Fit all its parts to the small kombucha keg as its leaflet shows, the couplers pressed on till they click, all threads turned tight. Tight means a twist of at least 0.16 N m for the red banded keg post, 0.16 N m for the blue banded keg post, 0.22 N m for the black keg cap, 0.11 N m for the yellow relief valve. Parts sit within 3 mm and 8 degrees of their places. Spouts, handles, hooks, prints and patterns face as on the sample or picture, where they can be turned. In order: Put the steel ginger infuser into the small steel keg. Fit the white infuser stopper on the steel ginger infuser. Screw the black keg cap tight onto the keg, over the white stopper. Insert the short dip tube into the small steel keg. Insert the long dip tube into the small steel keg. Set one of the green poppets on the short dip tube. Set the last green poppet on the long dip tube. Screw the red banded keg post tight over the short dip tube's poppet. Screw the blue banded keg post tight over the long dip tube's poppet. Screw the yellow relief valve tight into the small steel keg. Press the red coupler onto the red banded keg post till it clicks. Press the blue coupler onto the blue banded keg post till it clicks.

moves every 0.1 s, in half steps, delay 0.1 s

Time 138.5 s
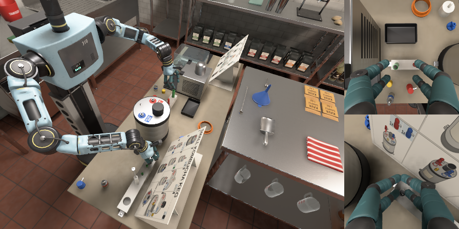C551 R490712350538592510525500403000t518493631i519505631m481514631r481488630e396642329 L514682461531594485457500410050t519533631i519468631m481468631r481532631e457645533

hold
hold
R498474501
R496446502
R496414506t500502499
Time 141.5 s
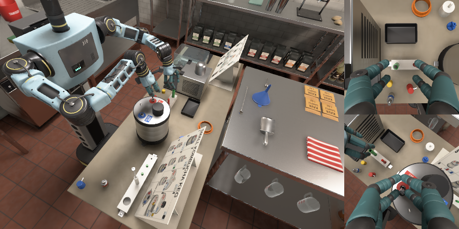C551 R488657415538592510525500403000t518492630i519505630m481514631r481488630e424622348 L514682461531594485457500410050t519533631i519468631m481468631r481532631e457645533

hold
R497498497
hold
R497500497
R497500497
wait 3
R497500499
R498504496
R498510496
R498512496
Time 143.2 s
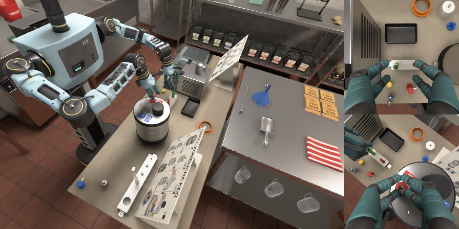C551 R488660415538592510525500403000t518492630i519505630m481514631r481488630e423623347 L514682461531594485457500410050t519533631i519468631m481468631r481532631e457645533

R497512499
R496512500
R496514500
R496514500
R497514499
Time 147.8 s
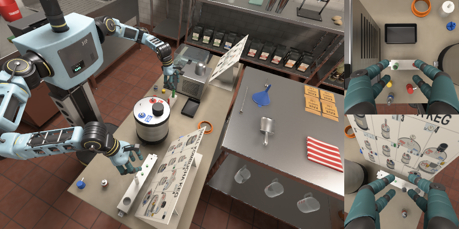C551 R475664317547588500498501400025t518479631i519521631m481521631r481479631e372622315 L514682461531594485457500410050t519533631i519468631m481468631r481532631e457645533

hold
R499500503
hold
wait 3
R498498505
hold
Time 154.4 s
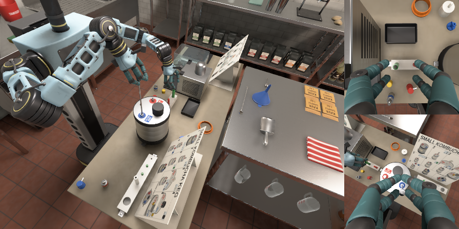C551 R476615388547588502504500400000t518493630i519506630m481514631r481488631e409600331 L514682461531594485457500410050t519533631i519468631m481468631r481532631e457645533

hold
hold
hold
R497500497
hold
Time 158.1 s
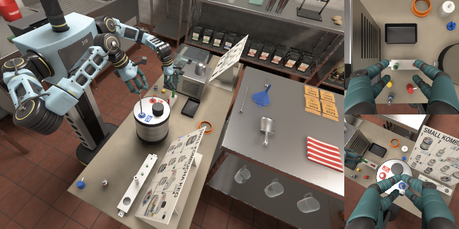C551 R476629388547588502505500400000t518493630i519506630m481514631r481488631e407607329 L514682461531594485457500410050t519533631i519468631m481468631r481532631e457645533

R496602500e487542491
R496604500
R496604500
R496600500
R496590500
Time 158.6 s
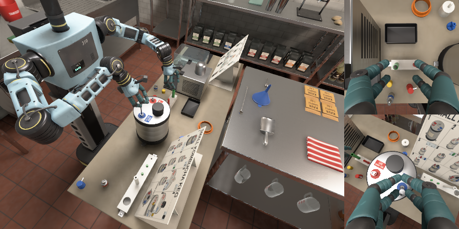C551 R476651388547588502505500400000t518493630i519506630m481514631r481488631e405617326 L514682461531594485457500410050t519533631i519468631m481468631r481532631e457645533

R496574500
R496552500
R498532501
hold
hold
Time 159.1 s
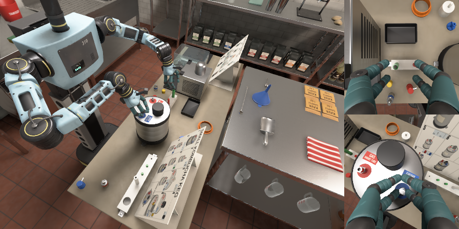C551 R476666388547588502505500400000t518493630i519506630m481514631r481488631e403625326 L514682461531594485457500410050t519533631i519468631m481468631r481532631e457645533

hold
R497502499
Ri500498499r500505498
Rt500497500i500503500m500498499r500501499
Rt500490501i500510501m500504500r500494500
Rt500487501i500514501m500507501r500491500
Rm500507501r500491500
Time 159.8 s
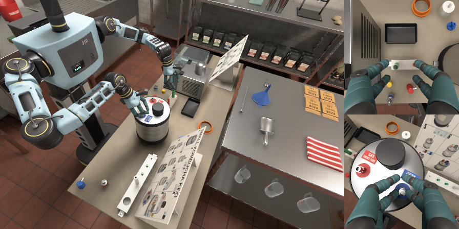C551 R476667388547588502505500400007t518487631i519511631m481515631r481486631e403625326 L514682461531594485457500410050t519533631i519468631m481468631r481532631e457645533

Rt500494500m500505500
Rr500497500
Rm500501500
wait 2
R497498499
R497496499
R497488499
R497468497e500482496
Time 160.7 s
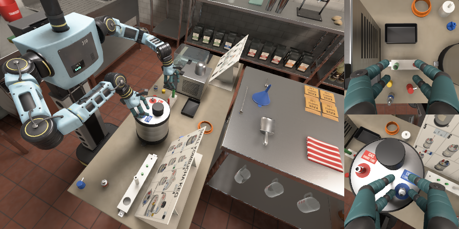C551 R476667388547588502505500400025t518479631i519521631m481522631r481479631e403625326 L514682461531594485457500410050t519533631i519468631m481468631r481532631e457645533

R495454485e493474490
R494460450501498497500e463478473
R493484413502496495500e431490459
R494518388502494495500
R497546380502494495500
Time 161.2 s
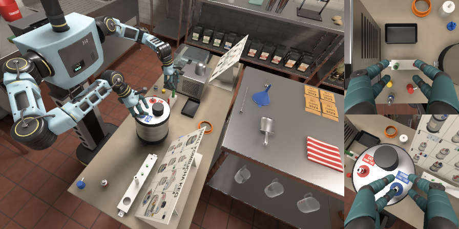C551 R475660381548587503506500400025t518479631i519521631m481522631r481479631e398621323 L514683461531594485456500410050t519533631i519468631m481468631r481532631e457645533

R503568384499494494500
R509578390499494494500
R513586399499494494500
R518592406501496493500
R521600413501496493500
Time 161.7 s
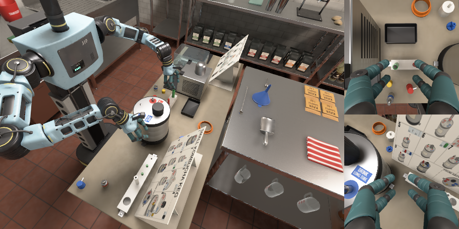C551 R477674357552585506511501401025t518479631i519521631m481522631r481479631e381625317 L514682461531594485456500410050t519533631i519468631m481468631r481532631e457645533

R525604420501496493500e498526505
R526610433499494494500
R525610449499496494500
R517598470499496494500
R509576487
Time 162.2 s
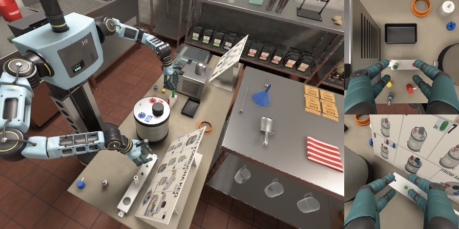C551 R483697340555583509515501401025t518479631i519521631m481522631r481479631e380631318 L514682461531594485457500410050t519533631i519468631m481468631r481532631e457645533

R501546497
R498522501
R499506503
hold
hold
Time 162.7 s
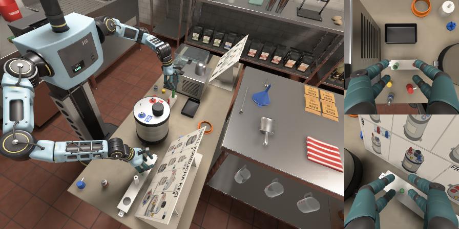C551 R484707338556582509516501401025t518479631i519521631m481522631r481479631e382636320 L514682461531594485457500410050t519533631i519468631m481468631r481532631e457645533

hold
hold
hold
R499498503
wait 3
R500508500t500502500i500498500m500498500r500502500
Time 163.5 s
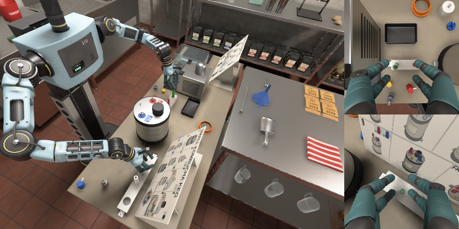C551 R484707339556582509515501401025t518479631i519521631m481522631r481479631e382636320 L514682461531594485457500410050t519533631i519468631m481468631r481532631e457645533

R502518499499498498500t500505498i500491497m500491497r500508497
R500524500t500501500i500498500m500498500r500502500
R500520500
Rt500499501i500503501
hold
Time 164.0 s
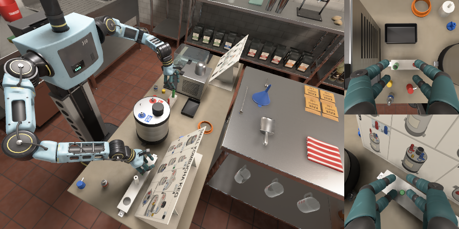C551 R485711339557582510516500401020t518481631i519517631m481518631r481482631e383638321 L514682461531594485457500410050t519533631i519468631m481468631r481532631e457645533

hold
Rt500505500i500495500m500495500r500505500
hold
Rt500505500i500495500m500495500r500505500
Rt500505500i500495500m500495500r500505500
Rt500505500i500495500m500495500r500505500
Rt500505500i500495500m500495500r500505500
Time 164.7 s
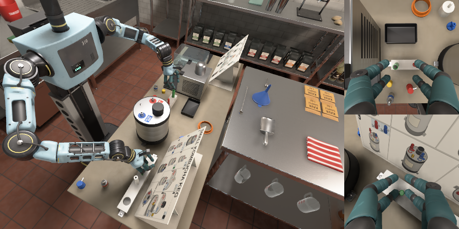C551 R485711339557582510516500401010t518487631i519513631m481514631r481486631e383638321 L514682461531594485457500410050t519533631i519468631m481468631r481532631e457645533

Rt500505500i500495500m500500499r500500499
R498500501t500505500i500495500m500500499r500500499
Rt500501500i500498500m500496499r500504499
Rt500503498i500495497m500490497r500509497
Rt500505497i500490495m500486495r500514495
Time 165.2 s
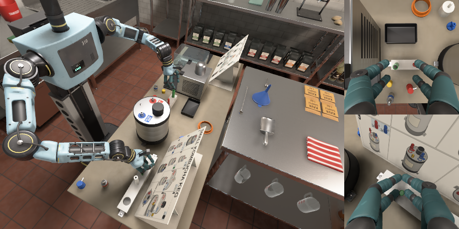C551 R485711339557582510516500401000t518493631i519507631m481512632r481488631e383638321 L514682461531594485457500410050t519533631i519468631m481468631r481532631e457645533

Rt500506497i500490495m500486495
Rt500501500i500498499m500493498r500507498
hold
R498494501
R497470503t500501499
R495438509e492474488
R493404523500498500500m500493497e488462484
R490384540e487454482
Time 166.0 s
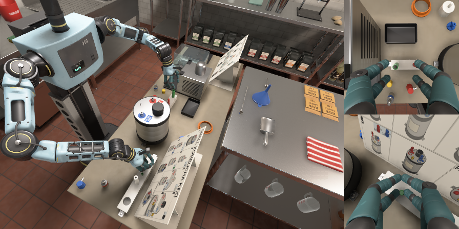C551 R484705339557582509516500401000t518493630i519507630m481512632r481488632e381634319 L514682461531594485457500410050t519533631i519468631m481468631r481532631e457645533

R489378558500496500500
R491378570500496500500
R491384581500494500500
R493388589
R495396599501496502500
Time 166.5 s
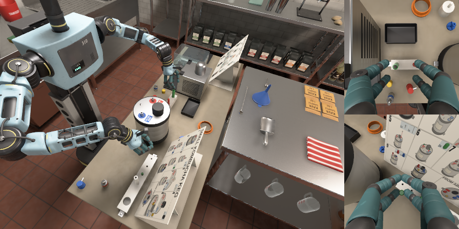C551 R483682351557582510518500402000t518493630i519507630m481512632r481488632e380628317 L514682461531594485457500410050t519533631i519468631m481468631r481532631e457645533

R498402605501496502500
R500410610e563476517
R501418616500494500500e570476523
R504428622e581474533
R506438627502494499500e589478545
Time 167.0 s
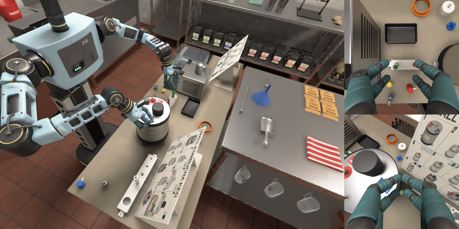C551 R483662373556582512521500402000t518493630i519507630m481512632r481488632e391623320 L514682461531594485457500410050t519533631i519468631m481468631r481532631e457645533

R510450630e591482553
R511464634502496499500e595484566
R514484635500496500500
R515508628500496500500
R511530596
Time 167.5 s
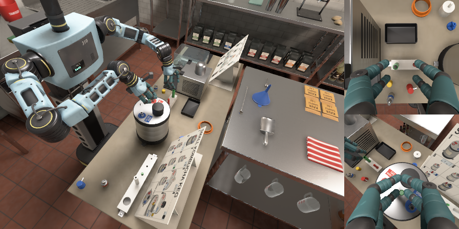C551 R485652401556582514524500403000t518493630i519507630m481512632r481488632e411619332 L514683461531594485457500410050t519533631i519468631m481468631r481532631e457645533

R505546559
R501540526
R497524508
R498508501
hold
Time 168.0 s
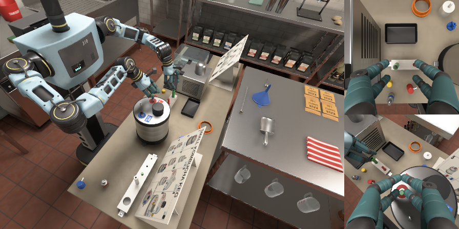C551 R487659415556582514525500403000t518493630i519506630m481512632r481488632e419622341 L514682461531594485457500410050t519533631i519468631m481468631r481532631e457645533

hold
hold
hold
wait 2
R495500498
hold
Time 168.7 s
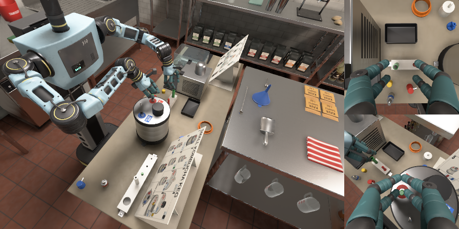C551 R487659415556582515525500403000t518493630i519506630m481512632r481488632e419623341 L514682461531594485457500410050t519533631i519468631m481468631r481532631e457645533

R496500495
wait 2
R497498499
hold
R497500499
R499506498
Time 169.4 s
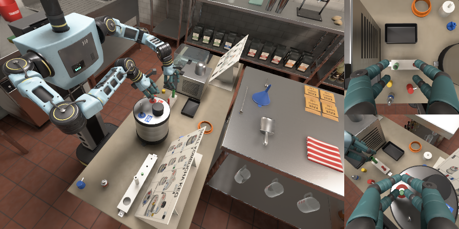C551 R487659414556582515525500403000t518493630i519506630m481512632r481488632e418623340 L514682461531594485457500410050t519533631i519468631m481468631r481532631e457645533

R498510496
R498512496
R497512497
R497512499
R497510499
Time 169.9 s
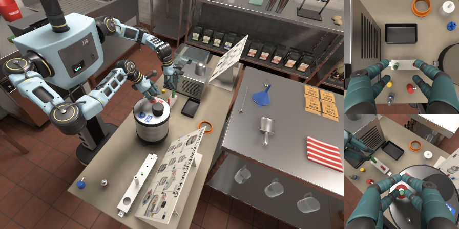C551 R487662414556582515525500403000t518493630i519507630m481512632r481488632e418624340 L514682461531594485457500410050t519533631i519468631m481468631r481532631e457645533

hold
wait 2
Rt500500499i500499499m500494498r500506498
Rt500495501i500504500m500500499r500501499
Rt500490500i500510500m500505499r500495499
Rt500489501i500512501m500507500r500493500
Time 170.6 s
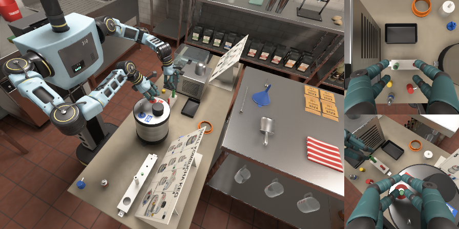C551 R487663414556582515525500403000t518492630i519507630m481512632r481488632e418624340 L514682461531594485457500410050t519533631i519468631m481468631r481532631e457645533

R497500499m500507500r500493500
Rm500504500r500496500
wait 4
R497498499
R497496499
R497482497500498500500e502484499
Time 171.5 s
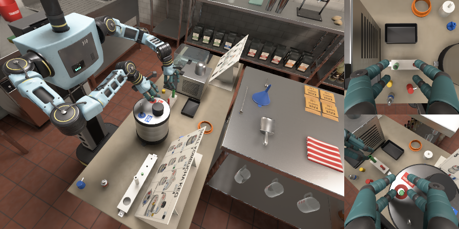C551 R487663414556582515525500403021t518481631i519519631m481519631r481481631e418625340 L514682461531594485457500410050t519533631i519468631m481468631r481532631e457645533

R496458495498496501500
R488444470497492503500
R479448430494488507500
R471470390492484510500
R469498367490480511500
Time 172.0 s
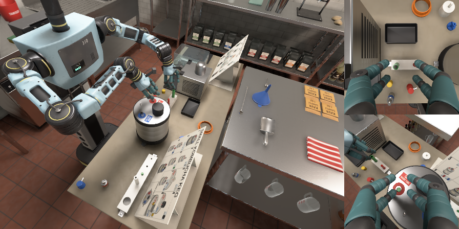C551 R486655410554583515529499404021t518481631i519519631m481519631r481481631e416620337 L514683461531594485457500410050t519533631i519468631m481468631r481532631e457645533

R470522360491478513500e412502428
R471540361491478513500e411502437
R475550364491478513500
R478558367491478513500
R483566369491478513500
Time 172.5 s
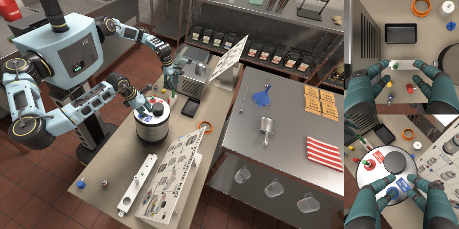C551 R480659381544588517544496410022t518481631i519519631m481519631r481481631e398620323 L514682461531594485456500410050t519533631i519468631m481468631r481532631e457645533

R487572372492478512500
R491580376492478512500
R494584382492478512500
R496590387492478510500
R501596392493478510500
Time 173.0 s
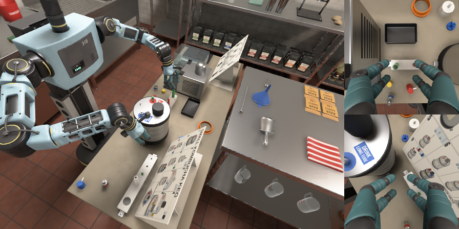C551 R478675354532593519559496419022t518481631i519519631m481519631r481481631e387624318 L514682461531594485457500410050t519533631i519468631m481468631r481532631e457645533

R505604401493476510500e525526515
R510612412494476511500e540530525
R508610432493478510500e547532529
R507598457494484507500
R504570480495490504500
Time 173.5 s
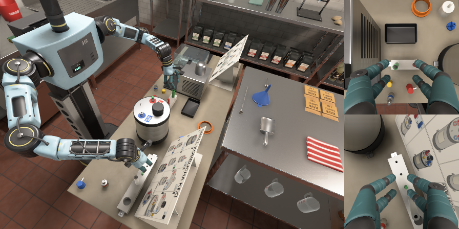C551 R479698333520596521572500430022t518481631i519519631m481519631r481481631e392630322 L514682461531594485457500410050t519533631i519468631m481468631r481532631e457645533

R502540495
R500518500
hold
hold
hold
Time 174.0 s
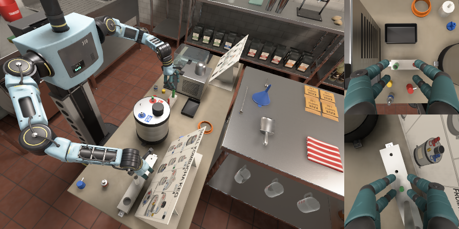C551 R479708330517597520575500434022t518481631i519519631m481519631r481481631e396634325 L514682461531594485457500410050t519533631i519468631m481468631r481532631e457645533

R498498501
hold
hold
R499498503
hold
R499498503
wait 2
R496508502500498500500
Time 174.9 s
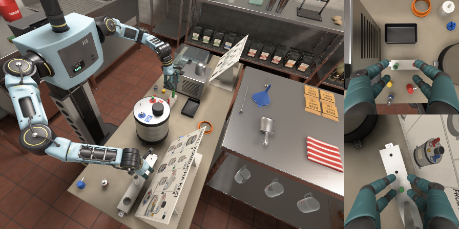C551 R480708331517597520575500434022t518481631i519519631m481519631r481481631e396634325 L514682461531594485457500410050t519533631i519468631m481468631r481532631e457645533

R496520500
R496524500
R498520501
R498510501
R498504501
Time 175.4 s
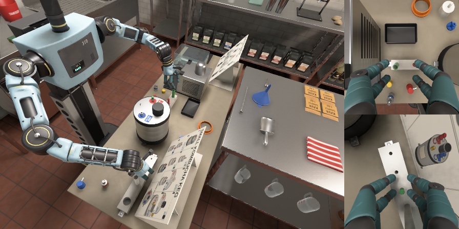C551 R479712331517597520575500434022t518481631i519519631m481519631r481481631e397635326 L514682461531594485457500410050t519533631i519468631m481468631r481532631e457645533

hold
hold
Rt500505500i500495500m500495500r500505500
hold
Rt500505500i500495500m500495500r500505500
Rt500505500i500495500m500495500r500506500
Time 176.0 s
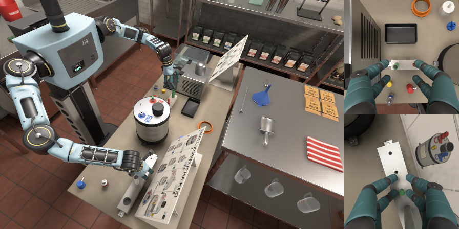C551 R479712331517597520575500434014t518485631i519515631m481516631r481484631e397636326 L514682461531594485457500410050t519533631i519468631m481468631r481532631e457645533

Rt500505500i500495500m500495500r500505500
Rt500505500i500495500m500495500r500505500
Rt500505500i500495500m500500499r500500499
Rt500505500i500495500m500500499r500500499
Rt500505500i500495500
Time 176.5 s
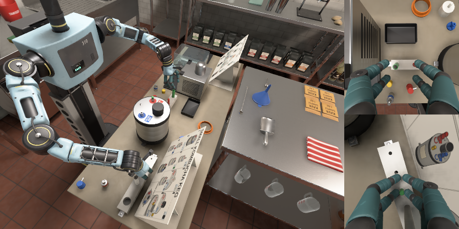C551 R479712331517597520575500434001t518492631i519509631m481513631r481487632e397636326 L514682461531594485457500410050t519533631i519468631m481468631r481532631e457645533

Rt500502499i500496498m500493498r500508498
Rt500504497i500492495m500488496r500513496
Rt500501498i500496497m500493498r500507498
Ri500497498
Rr500506498
R498494501
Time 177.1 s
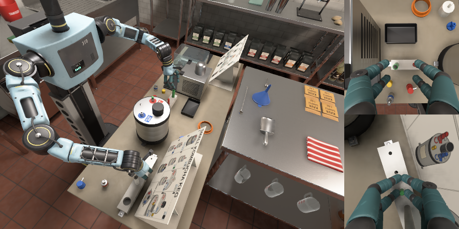C551 R479712331517597520575500434000t518493630i519506630m481513631r481489631e397636326 L514682461531594485457500410050t519533631i519468631m481468631r481532631e457645533

R496468502
R496438506500502500500
R494406525500506500500
R491390548500514500500
R491386575500522500500e481454478
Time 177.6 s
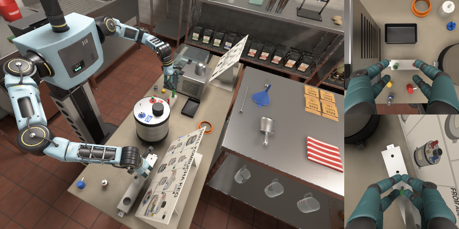C551 R479704332517597519575500433000t518493630i519506630m481512631r481488631e395633324 L514682461531594485457500410050t519533631i519468631m481468631r481532631e457645533

R489392591501530502500e491456485
R489400604503532501500
R491404608503534501500
R492406612503534501500
R491408614501534502500
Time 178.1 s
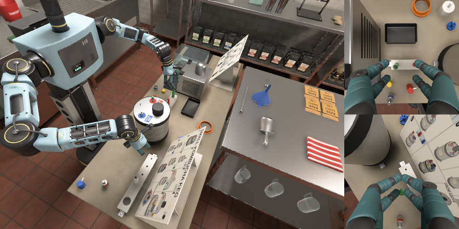C551 R478681350521597515560499420000t518493630i519506630m481512631r481488631e392624320 L514682461531594485457500410050t519533631i519468631m481468631r481532631e457645533

R492412616501534502500
R493414618500534500500
R494422620500532500500e562468535
R495432617502526499500e566468542
R494466596503516501500e552478536
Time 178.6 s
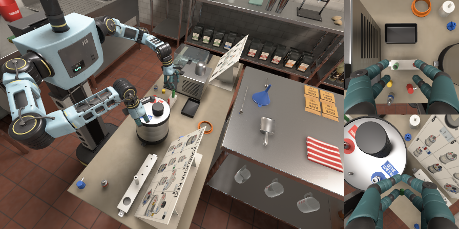C551 R477663375524597509537499407000t518493630i519507630m481512631r481488631e401618324 L514682461531594485457500410050t519533631i519468631m481468631r481532631e457645533

R495498566
R496516535
R496514515
R495506504
hold
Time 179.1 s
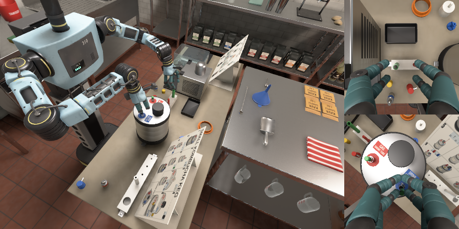C551 R476660389524597508531500405000t518493630i519506630m481512631r481488631e409616330 L514682461531594485457500410050t519533631i519468631m481468631r481532631e457645533

hold
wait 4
R497500497
hold
hold
hold
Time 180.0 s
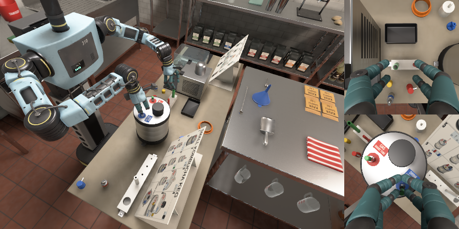C551 R476660389525597508531501405000t518493630i519506630m481512631r481488631e409616330 L514682461531594485457500410050t519533631i519468631m481468631r481532631e457645533

R497500499
R499502498
R499506498
R499510498
R500510500
R500510500
R498510501
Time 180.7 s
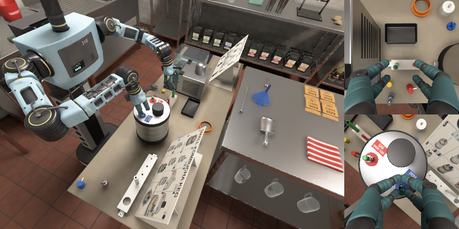C551 R476662388524597508531500405000t518493630i519506630m481512631r481488631e409617330 L514682461531594485457500410050t519533631i519468631m481468631r481532631e457645533

R497510499
R496510500
hold
hold
R497502499
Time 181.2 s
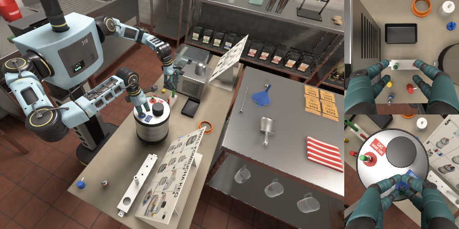C551 R476664389525597508531501405000t518493630i519506630m481512631r481489631e409618330 L514682461531594485457500410050t519533631i519468631m481468631r481532631e457645533

hold
R497500499
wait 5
Rt500501500i500498499m500494498r500506498
Rt500494500i500505500m500501499r500499499
Rt500485501i500515501m500510500r500489500
Rt500481501i500520501m500514500r500485500
Rt500485501m500514501r500485500
